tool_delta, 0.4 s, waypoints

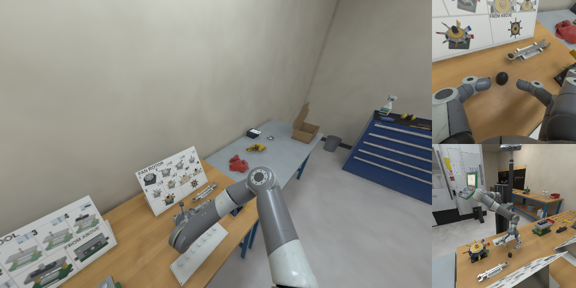R -155 804 516, -6 59 80, 97 -16 19, 47, tips 0 -36 158, 30 124 157, 0 34 160, -30 124 157. Base. Camera 869, 0 54 84, 100 0 0

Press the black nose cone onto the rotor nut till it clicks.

R493499513500500500501t500499500i500500500m500500500r500500500 B500500500
